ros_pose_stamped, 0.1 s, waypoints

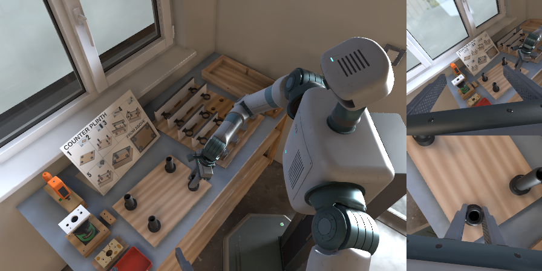R 456 -154 65, 37 8 -92, 21 -98 0, 31. L 506 322 546, 44 -80 -41, -90 -38 -21, 128. Base. Camera 383 482 1205, 2 -62 -78, -100 -4 0
right_pose: {position: {x: 0.4560, y: -0.1538, z: 0.0655}, orientation: {x: -0.975, y: -0.104, z: -0.194, w: 0.021}}
right_gripper: {position: 0.0310}
left_pose: {position: {x: 0.5057, y: 0.3223, z: 0.5459}, orientation: {x: 0.668, y: -0.508, z: 0.496, w: 0.222}}
left_gripper: {position: 0.1280}
base: {forward: 0.0000, left: 0.0000, turn_left: 0.000}

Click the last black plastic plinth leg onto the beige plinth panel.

right_pose: {position: {x: 0.4560, y: -0.1538, z: 0.0655}, orientation: {x: -0.976, y: -0.105, z: -0.189, w: 0.023}}
right_gripper: {position: 0.0560}
left_pose: {position: {x: 0.5053, y: 0.3224, z: 0.5458}, orientation: {x: 0.668, y: -0.509, z: 0.496, w: 0.221}}
